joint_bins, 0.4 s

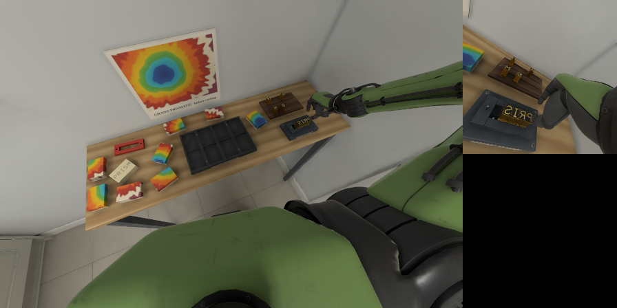R joints -48 116 103 -17 115, 504 -438 70, 12 -6 -99, 99 -1 12, 15, tips 15 26 124, 16 69 126, 6 44 74, -10 40 66. Torso joints 710. Base. Head -11 63. Camera 111 -11 585, 45 -9 -89, -19 -98 0

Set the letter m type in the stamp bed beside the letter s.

127 129 127 129 129 48 128 127 129 128 128 128 128 128 128 128 128 128 128 128 128 132 128 128
